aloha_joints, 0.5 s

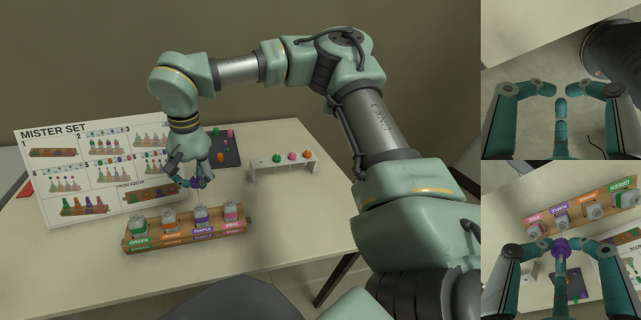R joints 113 33 -104 107 -103 100 -160, 463 -138 209, -1 -1 -100, 94 34 -1, 25, tips 0 -20 146, 18 10 146, -18 10 146. L joints 94 59 -76 122 -126 130 -84, 398 289 206, 0 0 -100, -19 -98 0, 15, tips 0 16 132, 14 -8 132, -14 -8 132. Torso joints 288. Base. Camera 99 -42 574, 66 -40 -64, -52 -86 0
[1.636, 1.037, -1.326, 2.135, -2.208, 2.275, -1.460, 0.11, 0.000, 0.016, 0.132, 0.014, -0.008, 0.132, -0.014, -0.008, 0.132, 1.970, 0.573, -1.822, 1.864, -1.798, 1.754, -2.801, 0.18, 0.000, -0.020, 0.146, 0.018, 0.010, 0.146, -0.018, 0.010, 0.146, 0.288, 0.000, 0.000, 0.000]

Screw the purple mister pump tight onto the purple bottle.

[1.636, 1.037, -1.326, 2.135, -2.208, 2.275, -1.460, 0.11, 0.000, 0.015, 0.132, 0.014, -0.007, 0.133, -0.014, -0.008, 0.133, 1.957, 0.572, -1.820, 1.872, -1.801, 1.739, -2.808, 0.07, 0.000, -0.011, 0.142, 0.006, 0.004, 0.140, -0.007, 0.003, 0.141, 0.288, 0.000, 0.000, 0.000]
